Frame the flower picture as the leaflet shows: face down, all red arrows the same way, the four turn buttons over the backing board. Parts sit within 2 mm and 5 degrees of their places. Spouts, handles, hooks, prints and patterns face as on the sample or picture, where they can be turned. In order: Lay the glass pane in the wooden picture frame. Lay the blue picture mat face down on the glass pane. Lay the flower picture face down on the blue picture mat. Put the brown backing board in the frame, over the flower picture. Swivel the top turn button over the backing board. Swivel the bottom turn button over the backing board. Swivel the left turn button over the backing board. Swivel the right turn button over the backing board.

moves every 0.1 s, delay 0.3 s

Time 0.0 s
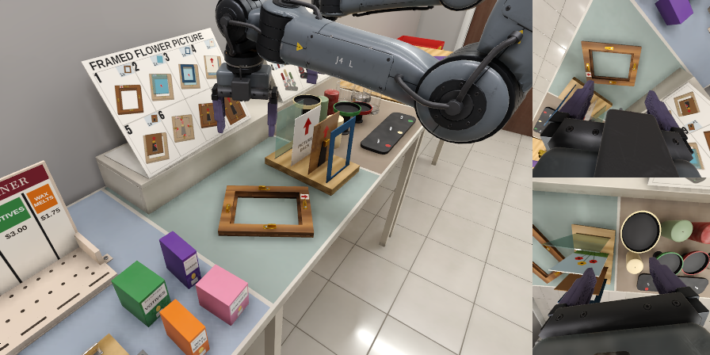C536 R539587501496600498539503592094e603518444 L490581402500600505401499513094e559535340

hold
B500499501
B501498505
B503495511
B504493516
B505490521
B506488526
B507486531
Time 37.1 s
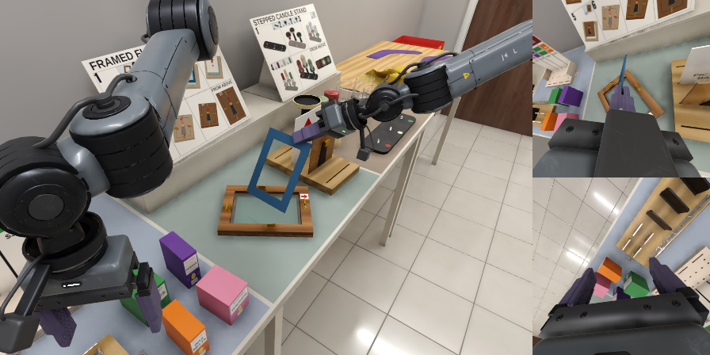C536 R453597305503600497401503485094e468529389 L517598423420554528558554561001e641525409

L496509498497515504500
L498507500498509502500
L499505500
hold
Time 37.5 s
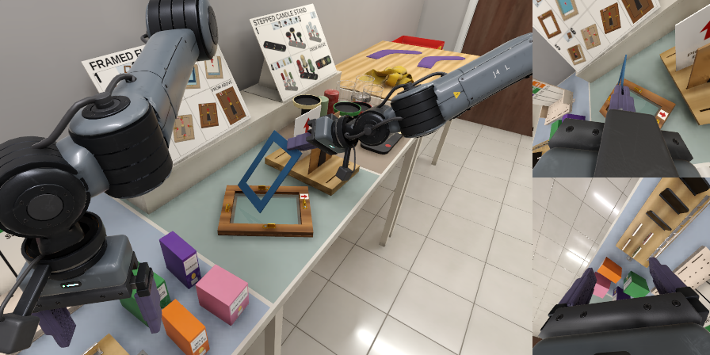C536 R453597305503600497401503485094e468529389 L515601422429549550569563536001e630528396

hold
hold
L500502500
L500506500
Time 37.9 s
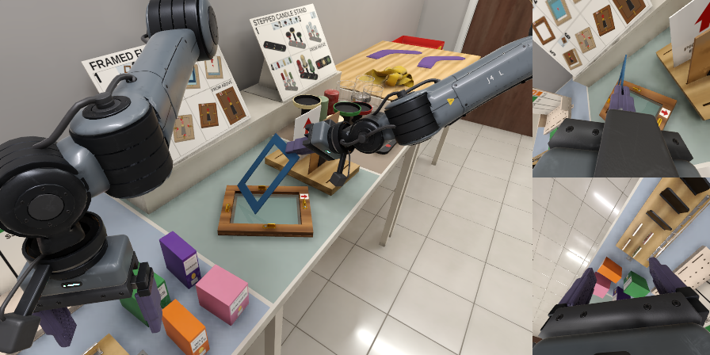C536 R453597305503600498401503485094e468529389 L514603422431549553570564531001e626529393

L499510500
L498513500500501500500
L497512499500503500500
L497510496500505500500
L496506491500509500500
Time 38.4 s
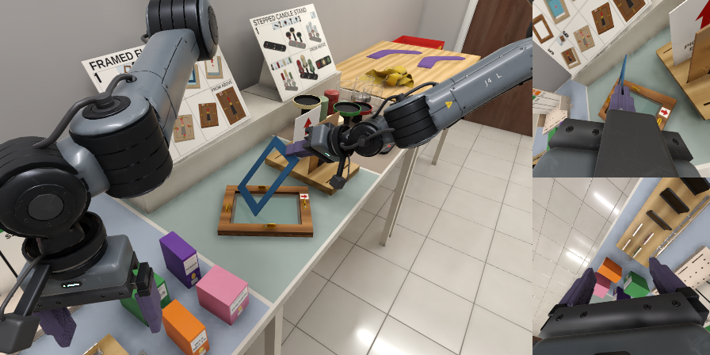C536 R453597305503600498401503485094e468529389 L514606422431549553570564531001e625530394

L495503487500513500500
L493501485500516500500
L491500484500517500500
L490500484500517499500
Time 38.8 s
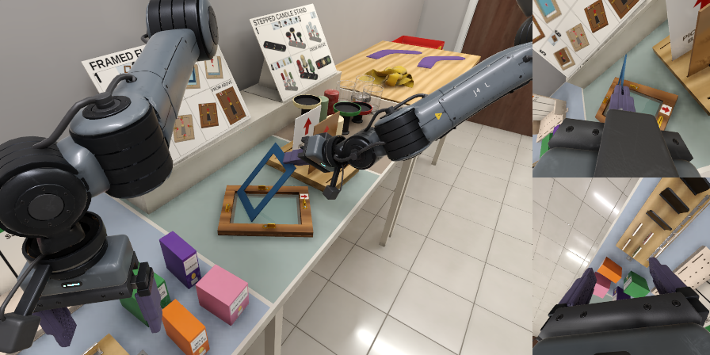C536 R453597305503600498401503485094e468529389 L513610420435549559572565526001e618531390

L490500485500516499500
L492501489500512500500
L494502494500507500500
L497503498
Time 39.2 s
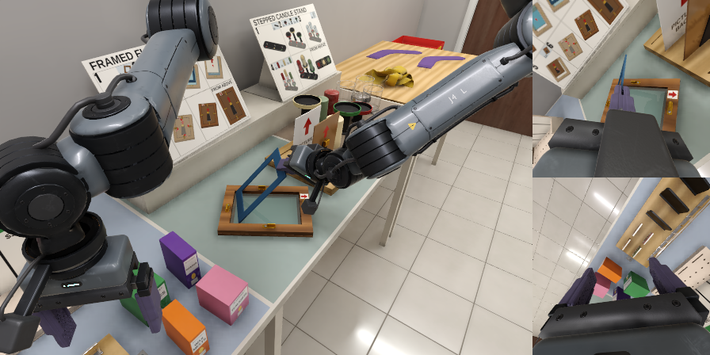C536 R453597305503600497401503485094e468529389 L509611413452549573576564507001e599529377

L498502499
hold
hold
L500500500500500500529
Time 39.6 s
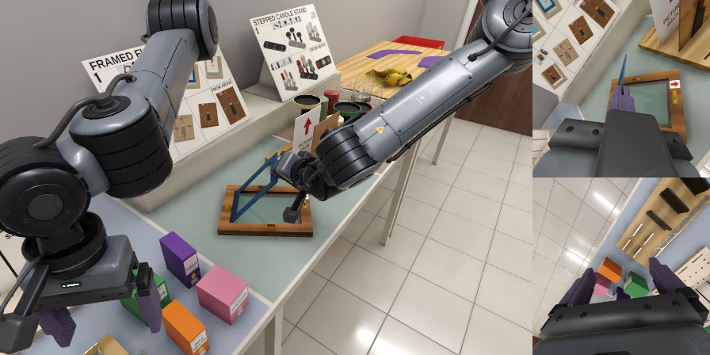C536 R453597305503600498401503485094e468529389 L506611410461549578577564498001e586526373

hold
hold
hold
hold
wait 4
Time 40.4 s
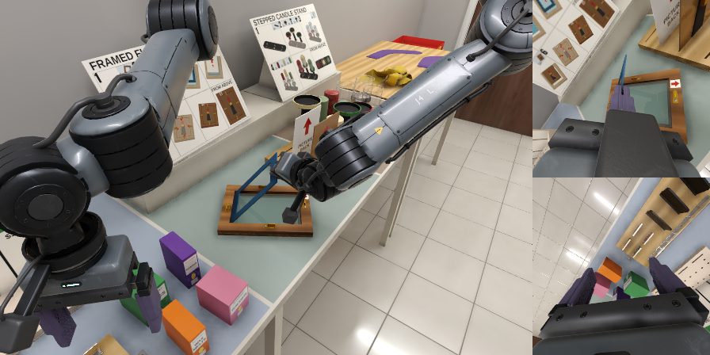C536 R453597305503600498401503485094e468529389 L506611410461549578577564498008e586526373

hold
L501501500
L503504500
L507509500
L511516500
L515521500
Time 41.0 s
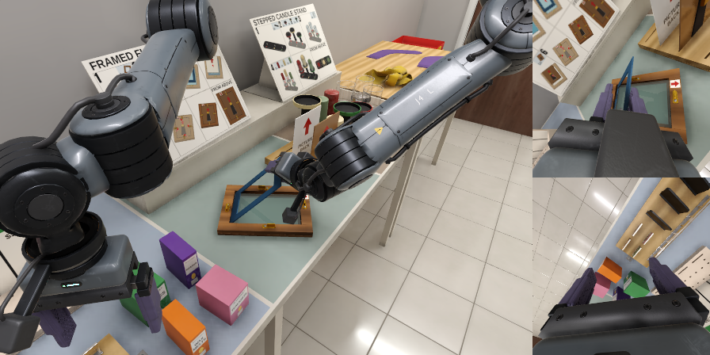C536 R453597305503600498401503485094e468529389 L506611410461549578577564498030e586526373

L516526500
L515528500
L512527500
L510525500
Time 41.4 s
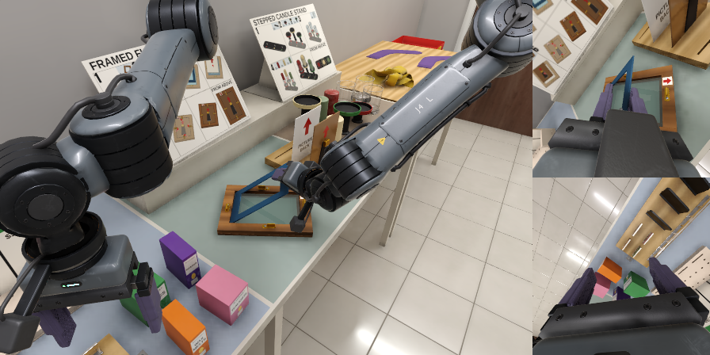C536 R453597305503600498401503485094e468529389 L511618410461549578577564498030e585528375

L508521499
L505517499
L505511500
L506506500
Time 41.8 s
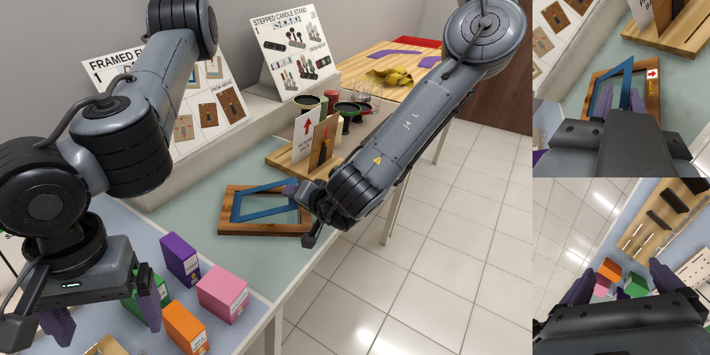C536 R453597305503600498401503485094e468529389 L517630410461548578577564498030e578531379

L507503499
L507500499
L506497500
L505495500
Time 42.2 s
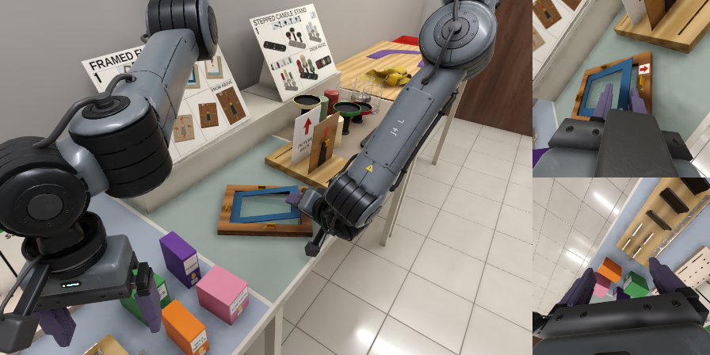C536 R453597305503600498401503485094e468529389 L519635409461549578577564498030e573532382

L503494500
L502494500
L501496500
hold
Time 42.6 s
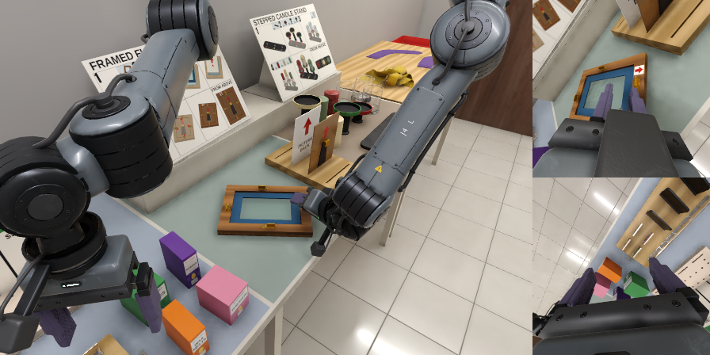C536 R453597305503600498401503485094e468529389 L522634409461549578577564498030e577532380

hold
hold
L501494500
L502487501
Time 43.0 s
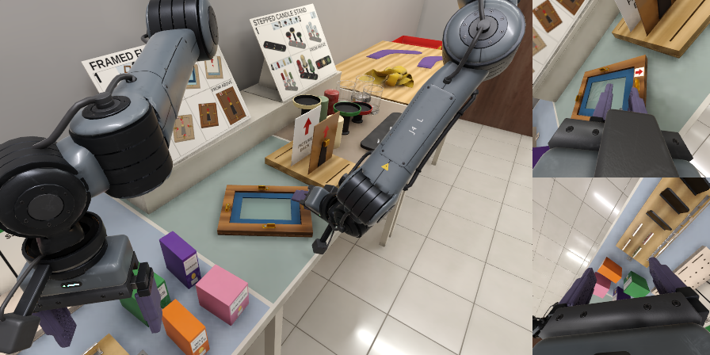C536 R453597305503600498401503485094e468529389 L522633409461549578577564498030e580531379

L503478502500498499500
L503469506500494498500
L504465514501487497500
L504466521501481495500
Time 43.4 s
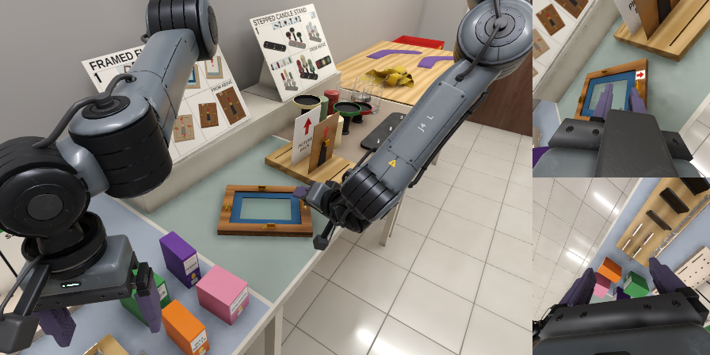C536 R453597305503600497401503485094e468529389 L523629410461549578577564498030e584530378

L503467527502477494500
L502467528502474494500
L503469529503473494500
L504472529504473494500e548487542
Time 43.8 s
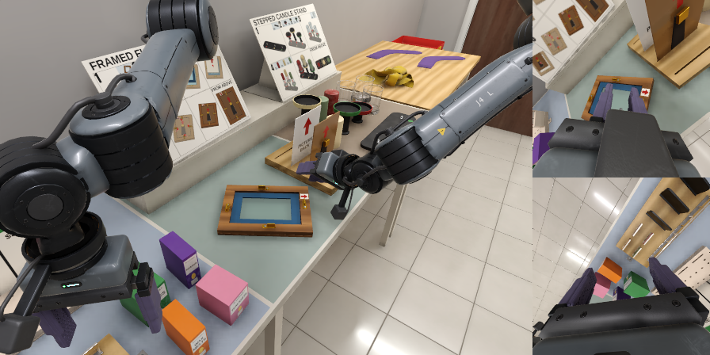C536 R453597305503600498401503485094e468529389 L525614416448552568579559516030e612528382

L503475529505473494500
L503476528505473495500
L504479528505473496500
L505482528506473496500
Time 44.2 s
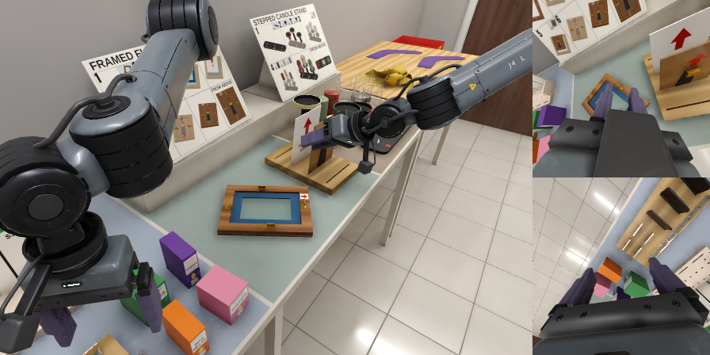C536 R453597305503600498401503485094e468529389 L526601429430556545572549550030e637524400

L506485528507473496500
L506487528507473497500
L506489528506473498500
L507491528506473498500
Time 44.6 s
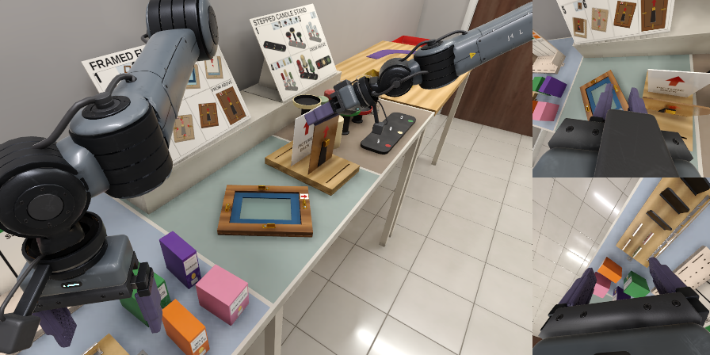C536 R453597305503600498401503485094e468529389 L529592441421559519548538579030e650518419

L507494528507473499500
L507496528507472500500
L507498529507473500500
L507500529507473501500e483504543
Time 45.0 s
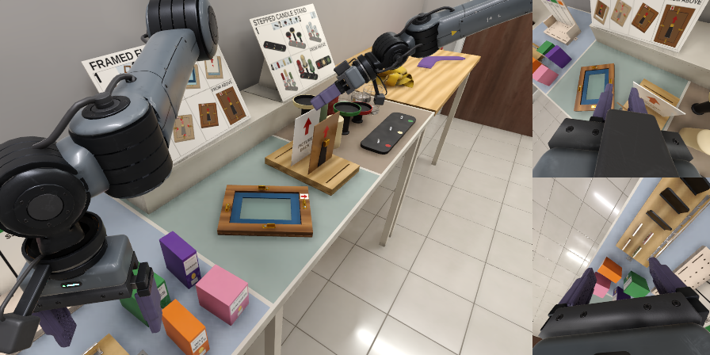C536 R453597305503600498401503485094e468529389 L532588453421561493513527596030e654514438

L507503528507473502500
L507504528506473503500
L508507529506473503500
L509509528506474504500
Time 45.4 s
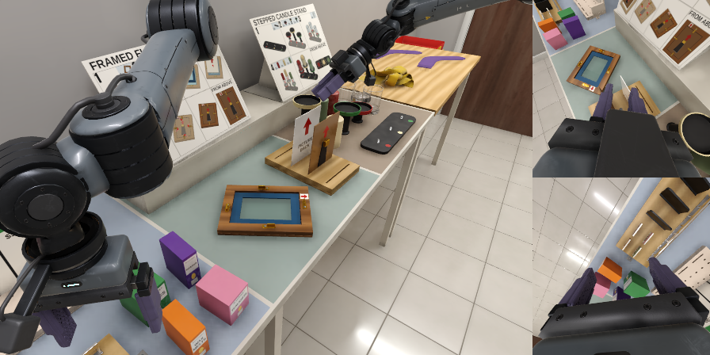C536 R453597305503600498401503485094e468529389 L536587466429563469472515595030e649515457

L507509523505477504500
L504509518504481503500
L501508510503488501500
L500505503501495500500
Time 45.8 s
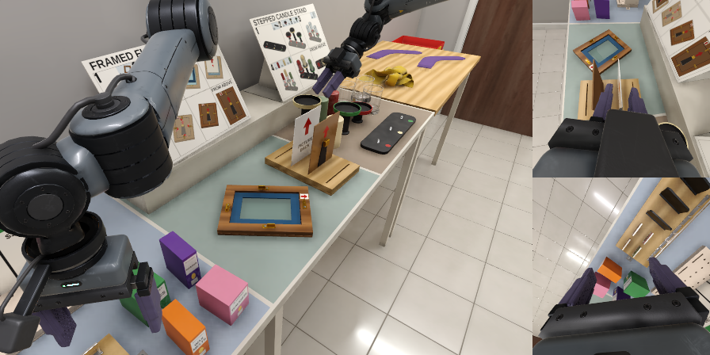C536 R453597305503600498401503485094e468529389 L540590478442564449436504577030e638514476

L500503499
hold
hold
hold
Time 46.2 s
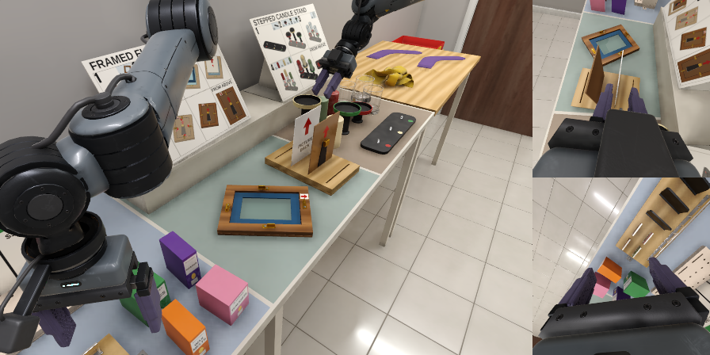C536 R453597305503600498401503485094e468529389 L540593482449564442425500566030e630513486

L498501498
L496504496
L493508493
L491511491501500500500
L490512489
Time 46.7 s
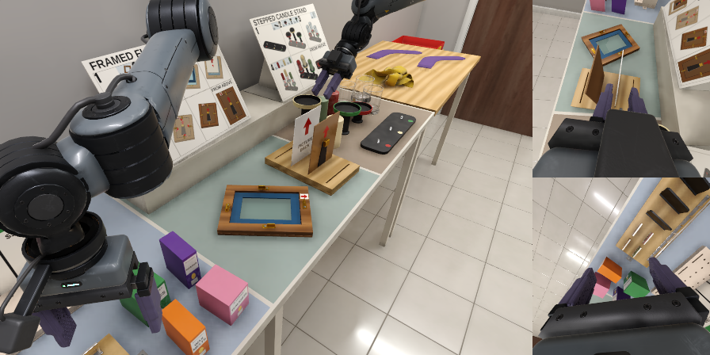C536 R453597305503600498401503485094e468529389 L540593482449564443425500567030e630513486

L490512488
L491511490
L493508493
L496505496
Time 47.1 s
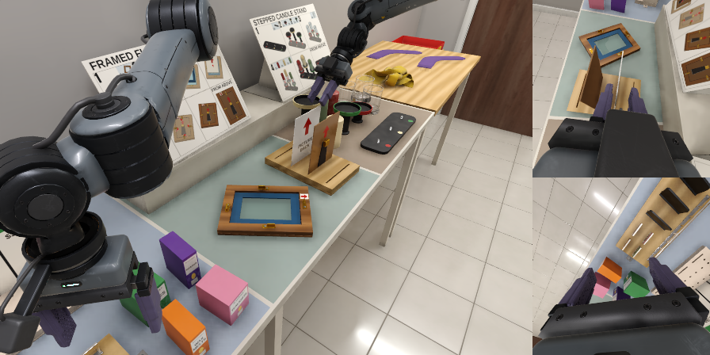C536 R453597305503600498401503485094e468529389 L536598478449565443425500567030e627516485

L498503498
hold
hold
L500500500500500500469
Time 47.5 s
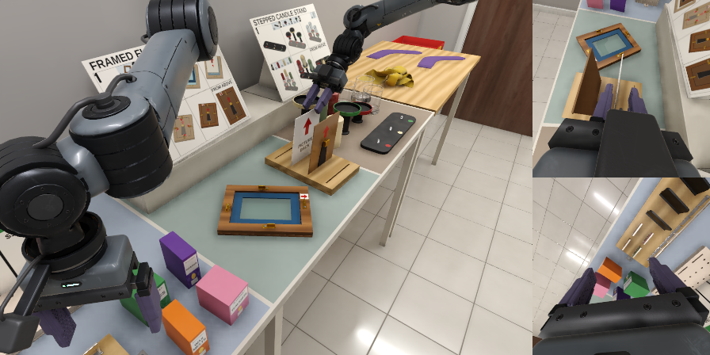C536 R453597305503600497401503485094e468529389 L533602474449565443425500567030e625519484

hold
hold
hold
hold
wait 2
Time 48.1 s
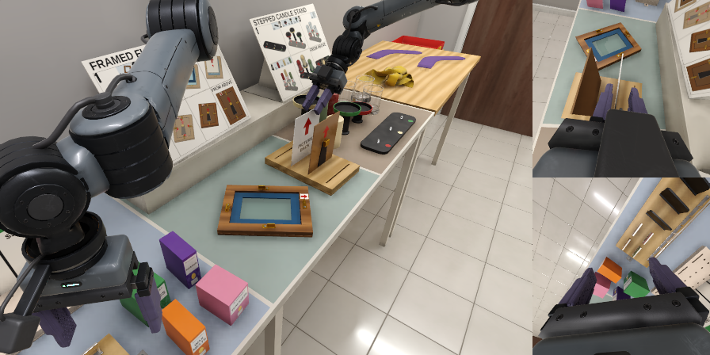C536 R453597305503600498401503485094e468529389 L533602474449565443425500567028e625519484

hold
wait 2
L500497500
L500493500
L500488500
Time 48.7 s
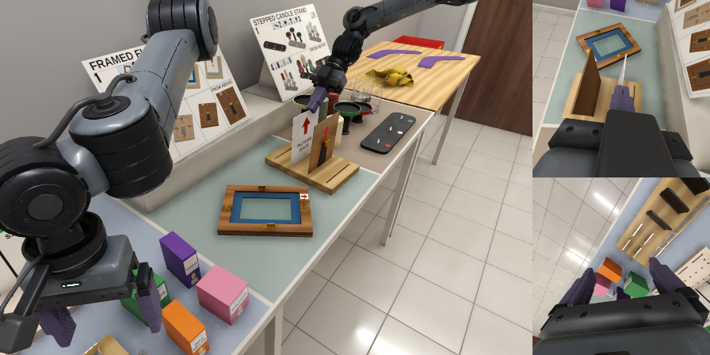C536 R453597305503600498401503485094e468529389 L533602474449565443425500567001e625519484

L499483498e506498498
L493482492
L485484483
L475489472
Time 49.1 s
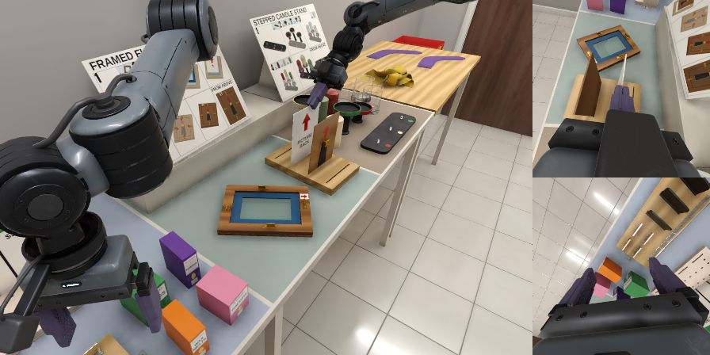C536 R453597305503600498401503485094e468529389 L533598474449565443425500566001e626518484

L468494464
L465497460499501501500
L467497461499502500500
L475498467498508498500
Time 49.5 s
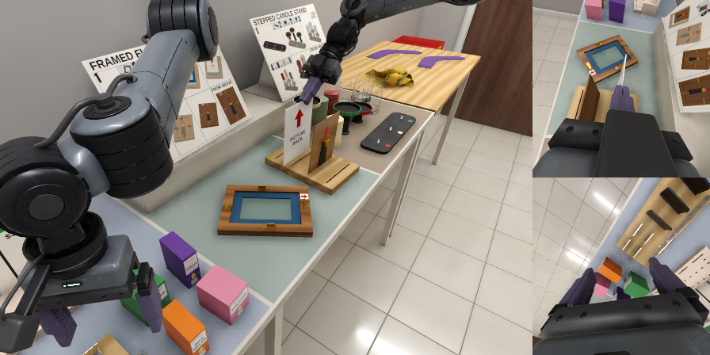C536 R453597305503600498401503485094e468529389 L524592465449565443425500566001e626520482

L483499474496514497500e504515475
L493500480494519496500e515512468
L498501486493523496500
L500501488493525496500
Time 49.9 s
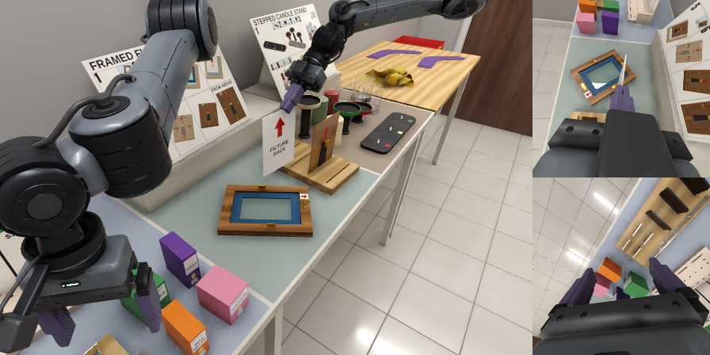C536 R453597305503600497401503485094e468529389 L511591449446564446431503573001e620527478

L501501488492525496500
L501502487492525497500
L500503488492525498500
L501503488491526499500
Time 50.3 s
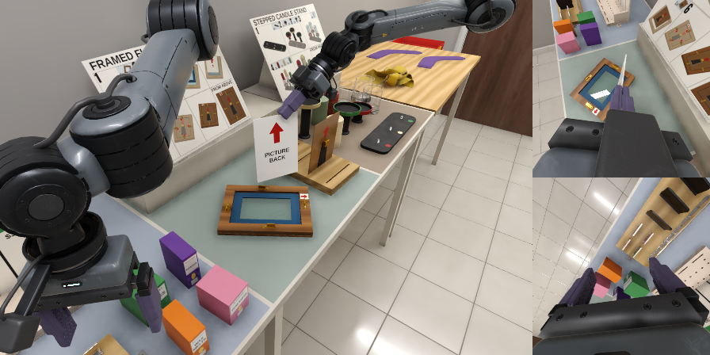C536 R453597305503600498401503485094e468529389 L510591442433563461461515591001e628531463

L501503489491526500500
L501504488491525501500
L501504488492525502500
L502505489492525502500
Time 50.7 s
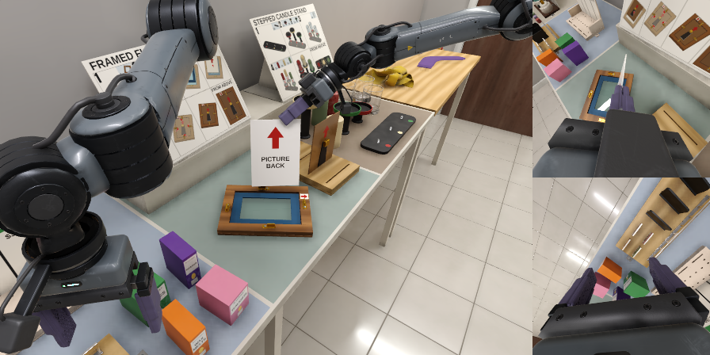C536 R453597305503600497401503485094e468529389 L511593437423561481499529596001e637531445

L502506489492525503500
L502506489492525504500
L503506488492526504500e493497458
L503506489493526505500
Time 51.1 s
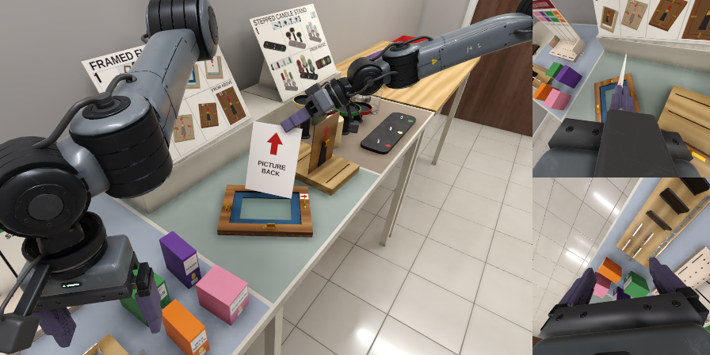C536 R453597305503600497401503485094e468529389 L511595432419558503533542585001e640529427

L502507489494525506500
L502508490495525506500
L503508490495524506500
L503508491496520506500
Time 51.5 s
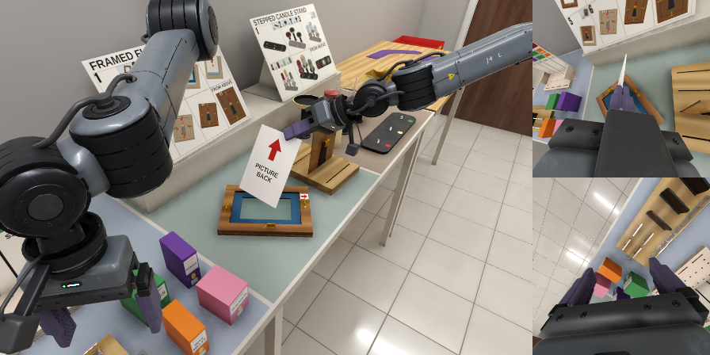C536 R453597305503600497401503485094e468529389 L513598427421554528558554561001e637528410

L503509493498515504500
L502507496499508502500
L500505499499503501500
hold
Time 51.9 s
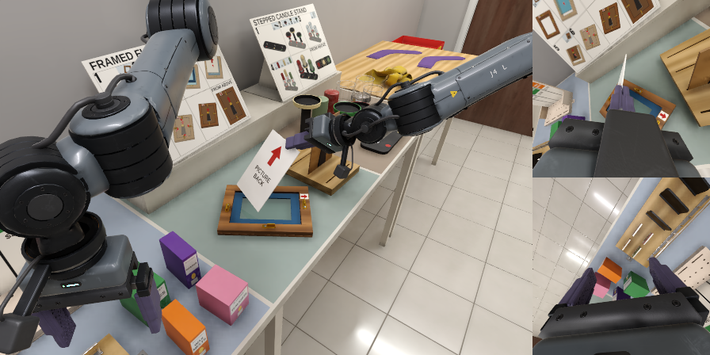C536 R453597305503600497401503485094e468529389 L514601423429550550569563535001e629528396

hold
hold
hold
L500503500
